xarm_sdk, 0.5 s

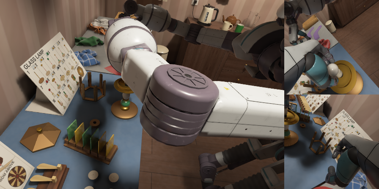R 775 -491 967, -4 4 -100, 71 70 0, 16, tips 24 33 134, 25 83 136, 9 54 93. L 661 -189 1009, -1 5 -100, 10 99 5, 45, tips 22 -25 153, 33 -90 155, 9 -90 155. Base. Camera 618 588 1481, -4 -79 -61, -99 -6 14
right.set_servo_cartesian([774.9, -491.0, 967.4, -179.8, -3.0, 134.4])
right.set_gripper_position(111)
right.move_thumb(23.8, 32.7, 133.5)
right.move_index(25.4, 83.3, 135.9)
right.move_middle(8.7, 54.0, 92.7)
left.set_servo_cartesian([661.5, -189.1, 1008.7, 177.1, -0.9, 174.3])
left.set_gripper_position(320)
left.move_thumb(21.9, -25.1, 153.2)
left.move_index(33.3, -90.4, 154.9)
left.move_middle(9.2, -90.3, 154.7)
base.move(0.0, 0.0, 0.0)

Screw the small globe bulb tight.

right.set_servo_cartesian([774.9, -491.1, 967.3, -179.8, -3.0, 134.4])
right.set_gripper_position(113)
right.move_thumb(23.9, 32.6, 133.5)
right.move_index(25.2, 83.1, 135.7)
right.move_middle(8.7, 54.0, 92.6)
left.set_servo_cartesian([661.0, -188.9, 1010.9, 178.0, -0.5, 212.4])
left.set_gripper_position(319)
left.move_thumb(21.9, -25.2, 153.2)
left.move_index(33.3, -90.3, 154.9)
left.move_middle(9.2, -90.0, 154.7)
base.move(0.0, -0.1, 0.0)
